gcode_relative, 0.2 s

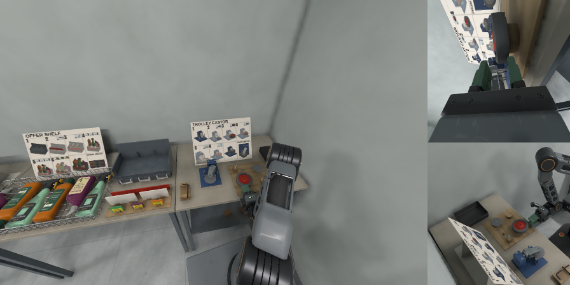R 400 -158 876, 98 -15 -15, -16 -10 -98, 34. Base. Camera 22 141 1582, 74 -23 -63, -30 -96 0

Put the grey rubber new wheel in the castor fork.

G91 G1 X-2.7 Y-6.4 Z-3.1 A2.0 B-2.8 C0.3 S33.8
